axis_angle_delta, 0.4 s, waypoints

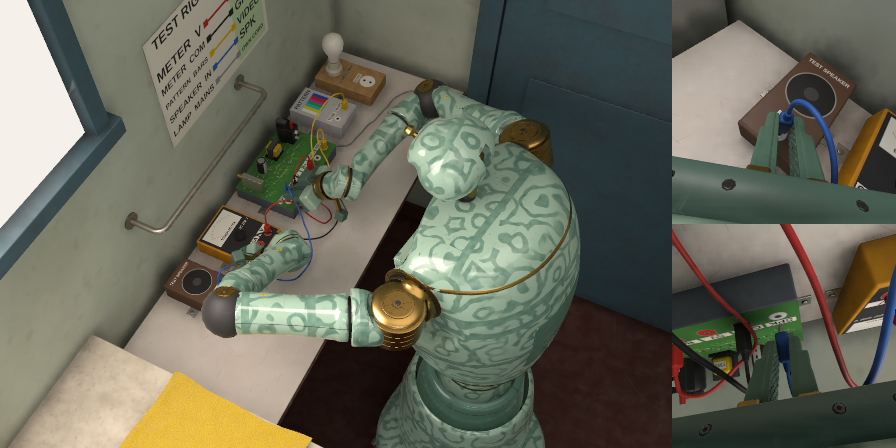R 579 -24 80, 76 13 -63, -17 99 1, 12. L 534 275 90, 61 48 -63, 63 -78 0, 12. Base. Camera -267 835 1684, 36 -44 -82, -80 -60 -3

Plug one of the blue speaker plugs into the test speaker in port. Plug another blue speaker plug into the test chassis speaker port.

right position: 0.0 0.0 -1.3; rotation: -0.30 -0.64 0.71 0.1; gripper: 0.0
left position: 0.0 0.0 -1.3; rotation: -0.11 -0.72 -0.69 0.1; gripper: 0.0
